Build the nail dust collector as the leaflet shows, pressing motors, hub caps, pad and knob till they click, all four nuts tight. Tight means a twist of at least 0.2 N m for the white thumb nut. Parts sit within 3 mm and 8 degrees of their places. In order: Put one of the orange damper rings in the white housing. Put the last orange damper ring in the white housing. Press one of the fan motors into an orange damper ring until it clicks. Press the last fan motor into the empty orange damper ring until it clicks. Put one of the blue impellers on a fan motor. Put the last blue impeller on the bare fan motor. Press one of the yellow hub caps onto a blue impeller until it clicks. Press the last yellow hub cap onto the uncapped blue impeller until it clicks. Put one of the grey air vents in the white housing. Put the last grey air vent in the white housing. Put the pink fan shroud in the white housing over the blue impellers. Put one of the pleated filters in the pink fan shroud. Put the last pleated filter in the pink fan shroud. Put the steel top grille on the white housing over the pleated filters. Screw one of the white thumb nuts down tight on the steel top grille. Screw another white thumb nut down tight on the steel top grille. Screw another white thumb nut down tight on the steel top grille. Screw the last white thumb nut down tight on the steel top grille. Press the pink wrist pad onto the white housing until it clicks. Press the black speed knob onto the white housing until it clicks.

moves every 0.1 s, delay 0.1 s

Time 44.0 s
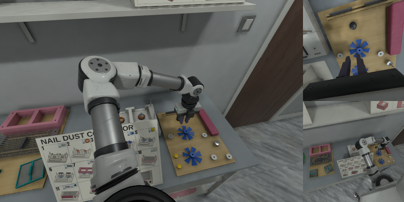C543 R542639358500600500598500521019e461548327

R551508476
R551508476
R551508476
R550507476
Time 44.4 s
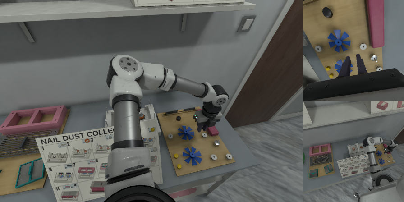C543 R567643347500600500598500521019e483551334

R546507478
R536505483
R525504488
R513502494
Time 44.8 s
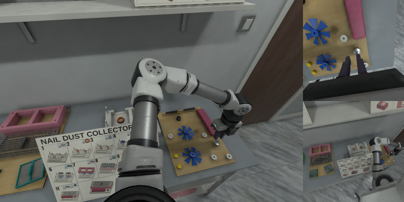C543 R582645339500600500598500521019e498555335

hold
hold
hold
hold
R501506503
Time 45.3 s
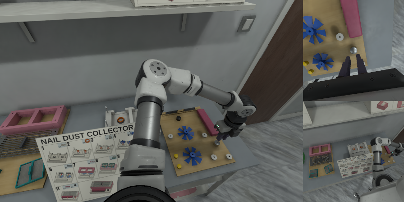C543 R583645339500600500598500521019e499555335

R501513505
R501518504
R501519501
R501518500
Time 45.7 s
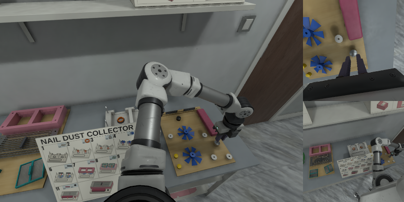C543 R584650340500600500598500521019e500558336

R500516500
R499509500
R500503500
R500500500
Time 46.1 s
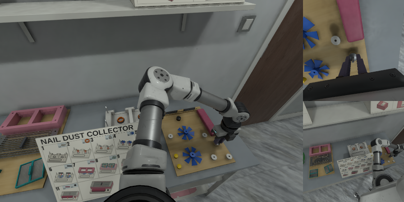C543 R584656340500600500598500521019e501561336

R500500500500500500481
hold
hold
hold
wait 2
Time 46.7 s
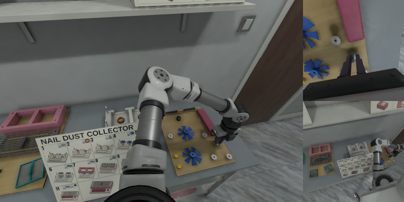C543 R584656340500600500598500521008e501561337

hold
hold
R500490500
R500477500
R500462500
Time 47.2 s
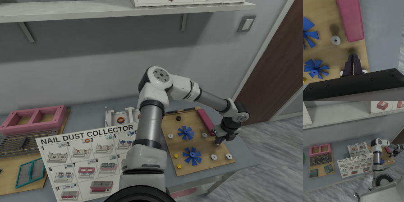C543 R584654340500600500598500521005e500559336

R499452500
R498446502e492467492
R492449503e487473493
R475466508e469491497
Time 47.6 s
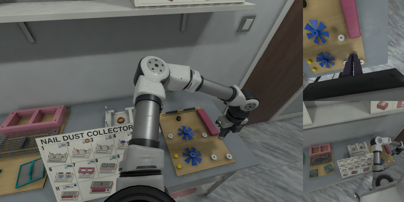C543 R583637340500600500598500521005e497550334

R457485514e456504499
R447497518
R446499518
R446499517
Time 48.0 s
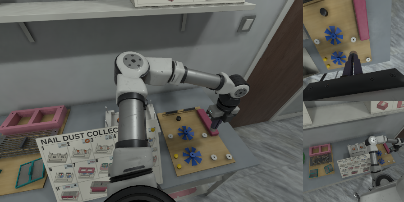C543 R565627346501600500598500521005e476548331

R446500517
R446501518
R446500518
R446500517
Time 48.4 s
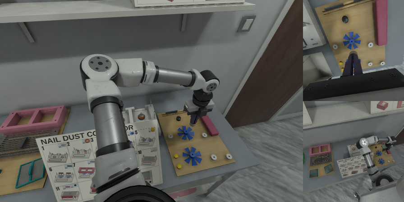C543 R543627353500600500598500521005e457547325

R446500517
R446500517
R446500517
R446500516
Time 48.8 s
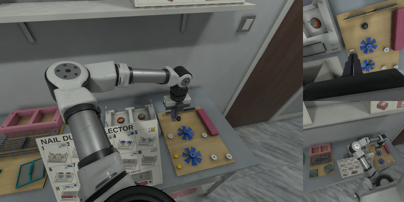C543 R520627361500600500598500521005e442548316

R446500516
R445500515e475500477
R445500515e478500478
R446499515
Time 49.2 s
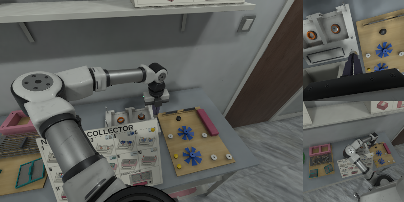C543 R497627367500600500598500521005e431549306

R446500515
R446500516
R445500516
R445500515
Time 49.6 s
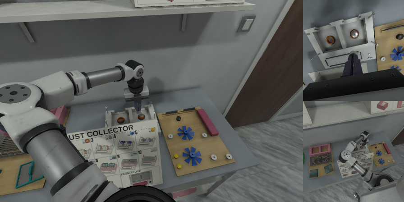C543 R474627373500600500598500521005e424552299

R447502515
R455513513
R465526510
R480540505
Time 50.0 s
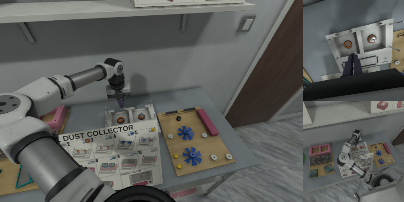C543 R454631379500600499598500521005e421557296

R493545502
R500539500501500500500
R501526500
R501513500
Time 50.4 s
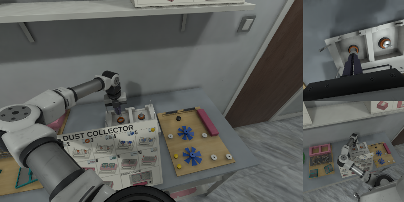C543 R450647379500600500598500521005e420565298

R500506500
hold
hold
hold
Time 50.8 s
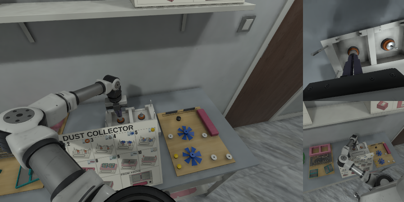C543 R450650380500600500598500522005e420566298

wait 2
Re503489502
Re508476506
Re512468508
Re515467509
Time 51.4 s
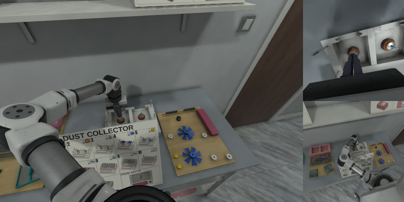C543 R450650379500600500598500521005e421562299

Re517469510
Re518471510
Re516476508
hold
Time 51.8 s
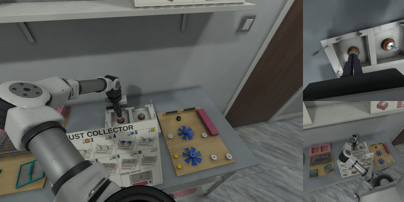C543 R450650380500600500598500521005e430547303

hold
R499500499
hold
hold
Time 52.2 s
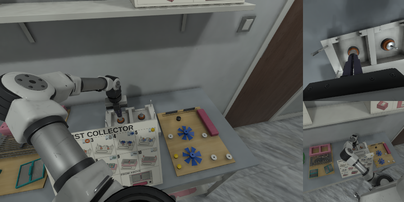C543 R450650379500600500598500521005e430546304

R500505500
R500510499e497509501
R500511499e495512500
R500507499e495511499
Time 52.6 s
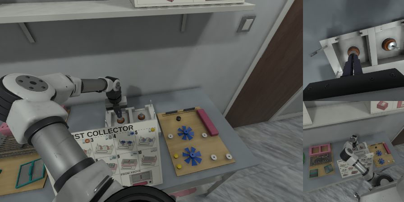C543 R450652379500600500598500521005e429549304

R500503500
hold
hold
R500505500
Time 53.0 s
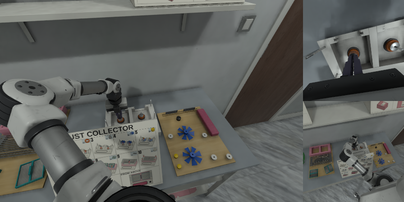C543 R450654379500600500598500521005e428550304

R500510500e496512501
R500511500e494516500
R500509500e495513499
R500511500
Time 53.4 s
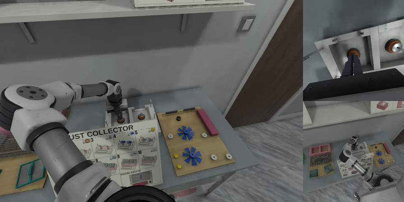C543 R450656380500600500598500521005e427554304

R500513500
R500513499
hold
hold
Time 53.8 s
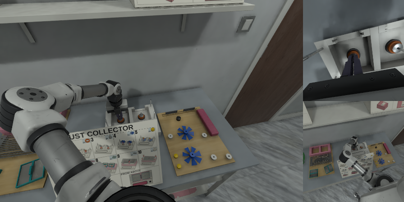C543 R450657380500600501598500521005e426555304

hold
R500508499
R500505499
R500501499
R500499499
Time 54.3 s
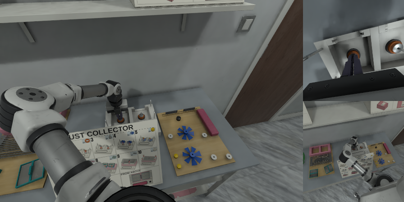C543 R450657380500600501598500521005e426555303

R500498499
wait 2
R500499499
R500499499499499500511
R500500499
hold
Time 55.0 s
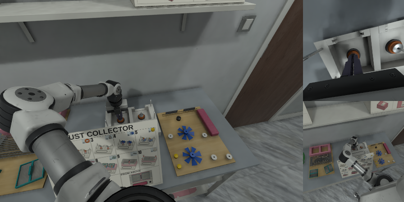C543 R450657379500600501598500522005e426554303

hold
hold
hold
R500490500
R501478500e496494493
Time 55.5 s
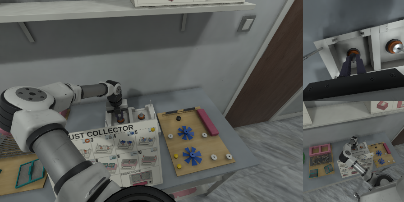C543 R450656379500600500598500522016e426554303

R507466499e495492491
R516463496500501500521
R532471493e502488497
R546482489e504496503
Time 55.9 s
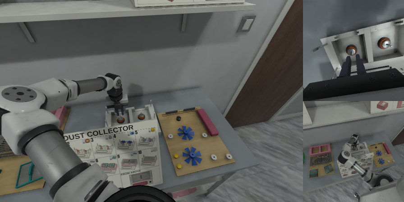C543 R453645379500600500598500522016e425550300

R554489488
R554489488
R554489488e510501513
R554490487e510505514
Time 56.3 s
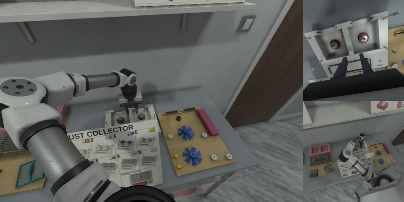C543 R474638374499600500598500521037e429547302

R553494488
R553497488
R553504488
R553511487
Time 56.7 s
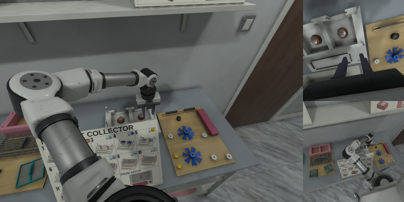C543 R499635368500600500598500521037e437548312

R552515488
R552515488
R552515488
R552515488
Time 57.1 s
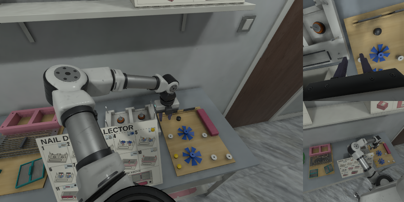C543 R518641364500600500598500521037e446550320

R551514489
R547513489
R537510491
R525507494e523503509
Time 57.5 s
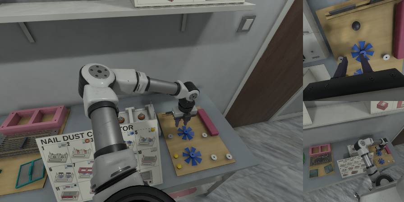C543 R539647359500600500598500521037e461555329

R513503497
hold
R500500500
hold
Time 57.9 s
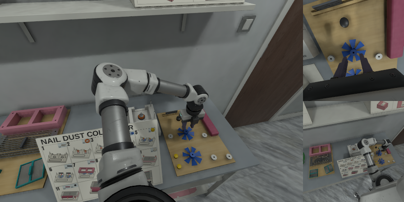C543 R546648358500600500598500521037e467555331

hold
R500507500
R501514501
R501519501
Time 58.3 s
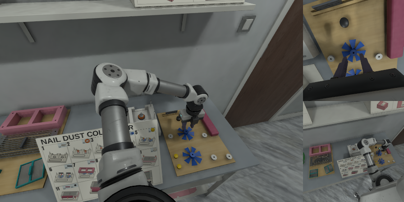C543 R546649358500600500598500521037e467556331

R501520501
R500519500
R500515500
R500508500
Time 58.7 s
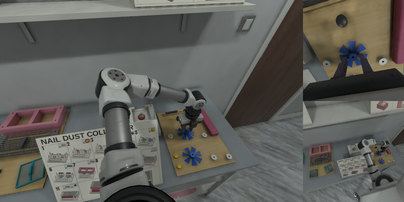C543 R547657358500600500598500521037e468561333

hold
hold
R500500500500500500478
hold
hold
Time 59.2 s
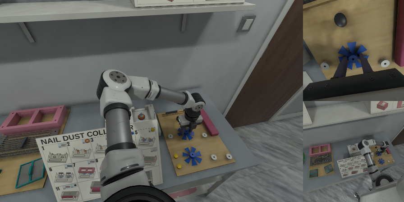C543 R547659358500600500598500521037e469562333

hold
hold
hold
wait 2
R500491500
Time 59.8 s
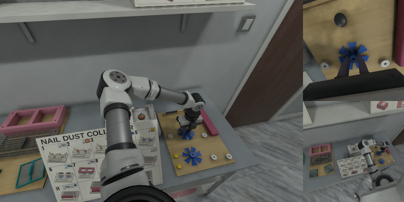C543 R547660358500600500598500521024e469562333

R499480500
R496467502
R490461504
R477464510
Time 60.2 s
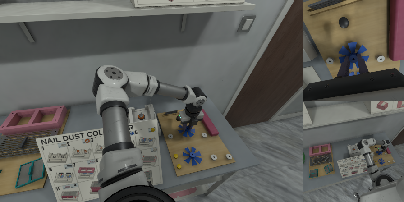C543 R545648359500600501598500521024e465555331

R465472516
R457477519
R455479520
R455480520
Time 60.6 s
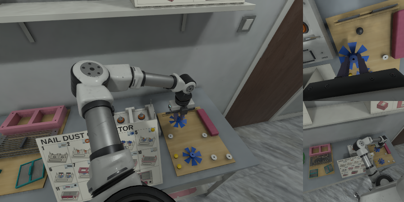C543 R528637366500600500598500521024e453550324

R455482520
R454488520
R453495521
R452499522
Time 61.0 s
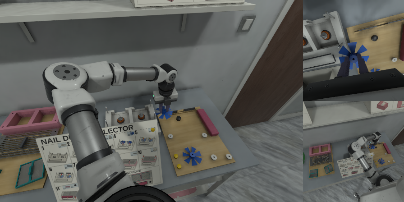C543 R511632373500600500598500521024e445548318

R452500522
R452502521
R454506520e488506492
R462519517
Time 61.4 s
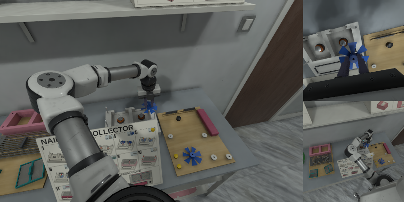C543 R489632383500600500598500521024e437552313

R473530512
R486530506
R495521503
R499512501
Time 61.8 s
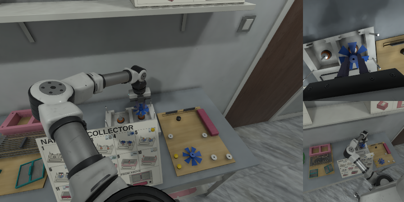C543 R481643386500600500598500521024e435558313

R500506500
hold
hold
hold
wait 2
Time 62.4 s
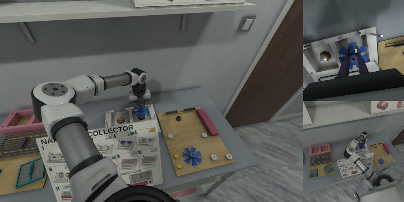C543 R481645386500600500598500521024e435559314

R500504500
R500508501
R501509501
R500506501
R500504500
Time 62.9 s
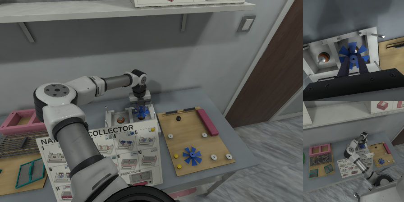C543 R482648386500600500598500521024e435560314

R499504500
hold
hold
hold
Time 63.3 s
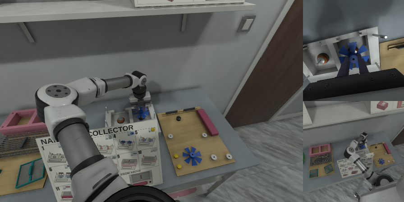C543 R481649387500600500598500521024e435561314

R500507500
R500513500
R500514500
R500509500500500500511
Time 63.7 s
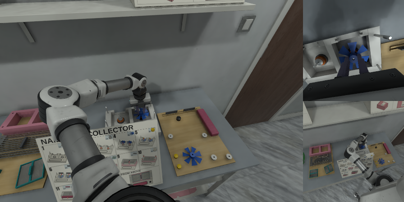C543 R481653386500600500598500521024e436563315

R500505500
hold
hold
hold
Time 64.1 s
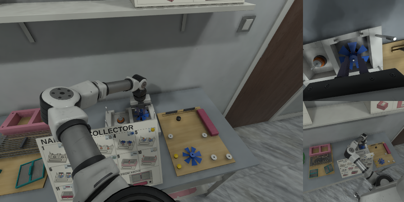C543 R481654387500600500598500521030e436564315

hold
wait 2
R500490500
R501480499
R506468496
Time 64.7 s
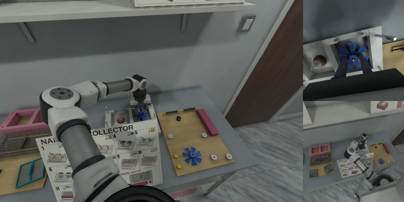C543 R481653386500600500598500521035e436563315

R513462492500500500503
R523463485
R533471478
R540484473
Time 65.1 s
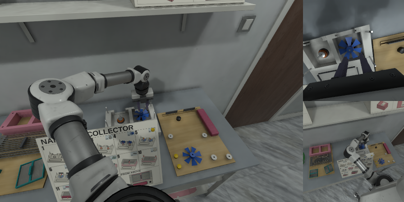C543 R488637382500600500598500521036e436553313

R543495471e511487505
R544503471e514491508
R543507470
R542510469
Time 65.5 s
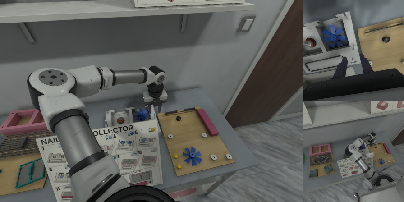C543 R506635370500600500598500521038e441549316

R540510468
R538511466
R537511463
R534511461
